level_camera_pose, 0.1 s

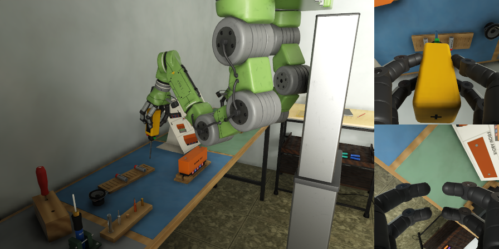R 209 385 1383, -12 94 33, -32 -35 88, 14, tips 18 -15 131, 18 15 131, -18 14 130, -18 -15 130. L -140 319 1034, -31 93 18, -65 -7 -75, 35, tips 18 25 146, 18 -25 146, -18 -26 146, -18 25 146. Base. Camera 599, 0 30 95, 100 2 0
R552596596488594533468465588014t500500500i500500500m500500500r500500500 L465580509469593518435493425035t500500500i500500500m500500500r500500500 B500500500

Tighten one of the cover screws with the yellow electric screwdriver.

Rt500501500 L479579515479596520421495439020t500465483i500550470m500548472r500454473
